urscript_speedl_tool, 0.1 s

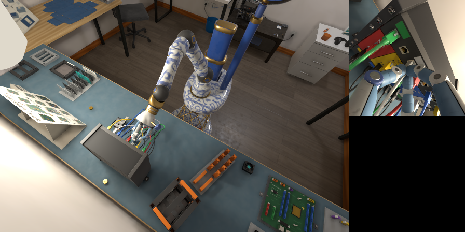R -135 717 299, -45 54 -72, -87 -44 21, 2, tips 0 -9 147, 5 3 146, -9 7 147. Base. Camera 953, 6 85 52, 100 -7 0

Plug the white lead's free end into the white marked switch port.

speedl(in_tool([0.000, 0.000, 0.000, 0.00, 0.00, 0.00]), a=5)
rq_move(255)
set_thumb([0.000, -0.037, 0.010])
set_index([0.048, 0.020, 0.012])
set_middle([-0.039, 0.021, 0.010])
set_base([-0.004, 0.001, 0.00])
